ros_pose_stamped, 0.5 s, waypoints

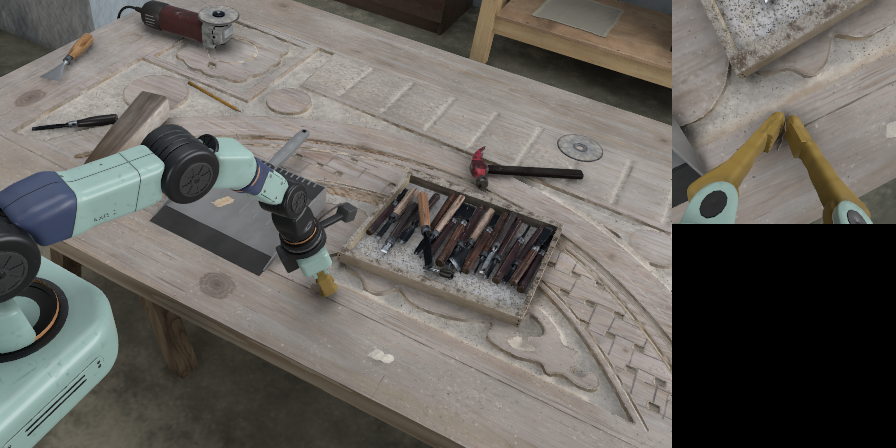R 479 -160 666, 27 -21 -94, -62 -78 0, 2. Camera -173 -496 1488, 65 33 -68, 50 -86 7
pose: {position: {x: 0.4786, y: -0.1601, z: 0.6656}, orientation: {x: 0.929, y: -0.325, z: 0.165, w: 0.057}}
gripper: {position: 0.0018}

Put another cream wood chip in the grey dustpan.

pose: {position: {x: 0.4792, y: -0.1606, z: 0.6865}, orientation: {x: 0.929, y: -0.325, z: 0.165, w: 0.058}}
gripper: {position: 0.0000}
